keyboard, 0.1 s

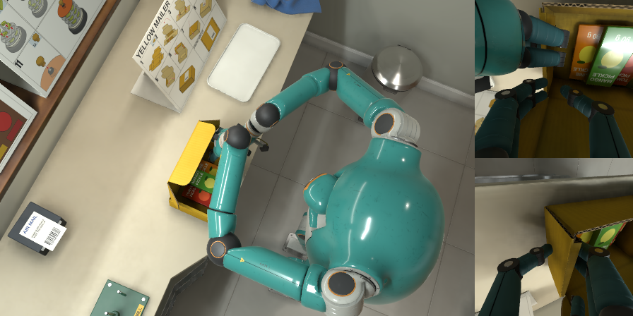R 103 1532 562, -43 88 -19, -32 -35 -88, 5, tips 0 -10 142, 12 12 145, -12 13 146. L 55 1461 555, -22 94 25, -40 15 -91, 19, tips 0 19 145, 12 -17 146, -12 -18 147. Base. Camera 2390, 8 94 33, 100 -9 0

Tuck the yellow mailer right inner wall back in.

R> x5
